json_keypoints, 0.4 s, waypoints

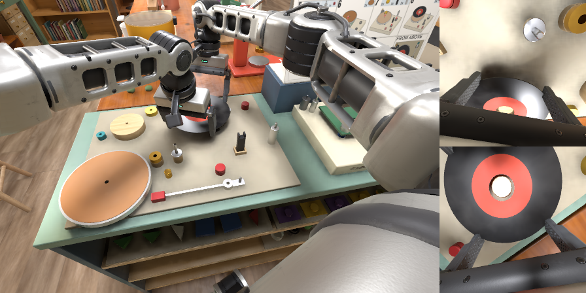R 576 -287 44, -13 15 -98, 72 69 1, 106. L 475 -183 44, 14 -14 -98, 72 69 0, 106. Base. Head -32 48. Camera 107 -42 397, 57 -35 -74, -53 -85 0
{"right": {"points": [592.0, -304.8, 161.9, 530.3, -330.4, 44.0, 621.6, -243.5, 44.7]}, "left": {"points": [458.7, -166.2, 161.6, 520.9, -139.3, 44.1, 429.8, -226.8, 43.8]}, "base": [0.0, 0.0, 0.000], "head": [-0.558, 0.836]}

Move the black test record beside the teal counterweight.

{"right": {"points": [602.1, -197.4, 191.0, 534.4, -196.4, 73.6, 651.8, -151.4, 73.6]}, "left": {"points": [533.1, -19.7, 191.1, 601.2, -20.3, 73.9, 483.6, -65.5, 73.5]}, "head": [-0.555, 0.836]}
